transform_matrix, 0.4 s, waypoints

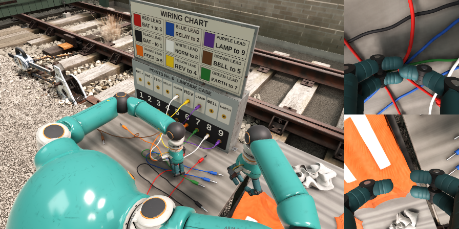R 398 -340 1003, 0 0 -100, 34 94 0, 21, tips 0 -19 130, 12 18 131, -12 19 130. L 396 -51 865, -1 0 -100, 47 88 -1, 0, tips 0 6 129, 12 -6 129, -12 -5 131. Base. Camera -148 -447 1705, 63 48 -62, 61 -79 1
right matrix: -0.940 0.341 -0.003 0.398 0.341 0.940 0.001 -0.340 0.003 0.000 -1.000 1.003; gripper: 0.021; thumb: 0.000 -0.019 0.130; index: 0.012 0.018 0.131; middle: -0.012 0.019 0.130
left matrix: -0.881 0.473 -0.008 0.396 0.473 0.881 -0.004 -0.051 0.005 -0.007 -1.000 0.865; gripper: 0.000; thumb: 0.000 0.006 0.129; index: 0.012 -0.006 0.129; middle: -0.012 -0.005 0.131
base: 0.000 0.000 0.000

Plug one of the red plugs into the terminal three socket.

right gripper: 0.020; index: 0.012 0.019 0.131; middle: -0.012 0.019 0.131
left matrix: -0.555 0.832 -0.013 0.338 0.832 0.555 0.000 -0.042 0.007 -0.011 -1.000 0.922; thumb: 0.000 -0.007 0.120; index: 0.012 0.002 0.124; middle: -0.012 0.007 0.123
